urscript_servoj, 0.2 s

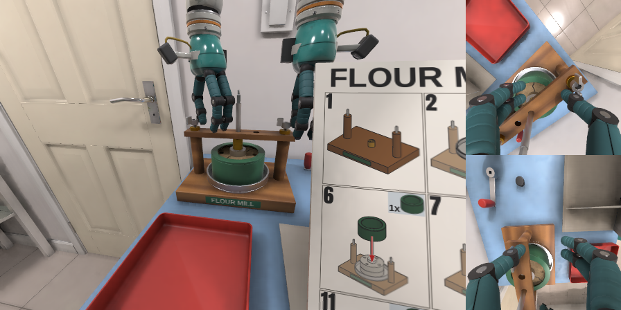R joints 125 66 -116 108 -66 66 76, 442 -215 999, -1 -1 -100, -92 39 1, 55, tips 0 -37 146, 12 35 146, -12 36 147. L joints 114 17 -94 52 -66 82 76, 536 -59 996, 0 0 -100, 93 37 -1, 55, tips 0 36 145, 12 -35 146, -12 -35 146. Torso joints 477. Base. Head -14 24. Camera 198 -23 1065, 88 -23 -41, -25 -97 0
servoj([2.1769, 1.1582, -2.0316, 1.8784, -1.1490, 1.1570, 1.3260]) # right
rq_move(143) # right
set_thumb([0.000, -0.037, 0.146]) # right
set_index([0.012, 0.035, 0.146]) # right
set_middle([-0.012, 0.036, 0.147]) # right
servoj([1.9860, 0.3038, -1.6360, 0.9133, -1.1549, 1.4308, 1.3336]) # left
rq_move(144) # left
set_thumb([0.000, 0.036, 0.145]) # left
set_index([0.012, -0.035, 0.146]) # left
set_middle([-0.012, -0.035, 0.146]) # left
set_torso([0.477])
set_base([0.000, 0.000, 0.0000])
set_head([-0.2505, 0.4198])

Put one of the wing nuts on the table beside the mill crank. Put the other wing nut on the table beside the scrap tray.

servoj([2.1760, 1.1575, -2.0314, 1.8770, -1.1487, 1.1586, 1.3246]) # right
rq_move(142) # right
set_index([0.012, 0.036, 0.146]) # right
servoj([1.9855, 0.3025, -1.6362, 0.9108, -1.1558, 1.4299, 1.3322]) # left
rq_move(142) # left
set_thumb([0.000, 0.037, 0.146]) # left
set_index([0.012, -0.036, 0.147]) # left
set_middle([-0.012, -0.036, 0.147]) # left
set_base([0.000, 0.000, -0.0002])
